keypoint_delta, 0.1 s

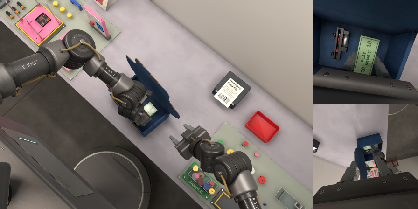R 75 1002 165, -40 79 47, -77 0 -64, 56. L -67 1186 279, 17 97 15, 64 0 -77, 51. Base. Camera 1222, -1 97 26, 100 1 0

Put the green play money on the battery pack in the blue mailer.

R499499500 L498500500497500504503500496 B500500500
